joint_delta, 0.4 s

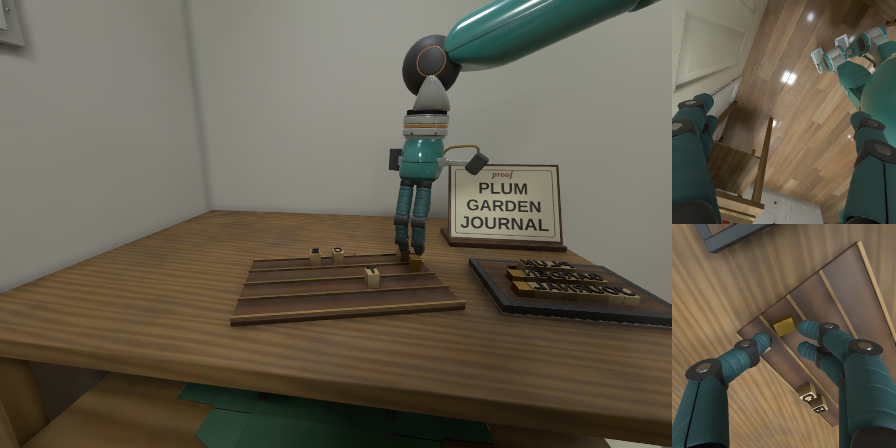R joints 25 109 -21 116 100 -67 -81, 372 -448 58, 2 0 -100, -31 95 -1, 26, tips 0 -22 146, 12 21 147, -12 21 147. L joints -42 95 105 140 -47 109 -64, 194 339 275, 1 0 -100, -50 -87 -1, 126, tips 0 75 145, 12 -74 147, -12 -74 147. Torso joints 435. Base. Head -46 16. Camera 169 -67 199, 67 -69 -27, -72 -70 0

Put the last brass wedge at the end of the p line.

R498478496499476498509501t500499500i500500500m500499500 B500500500
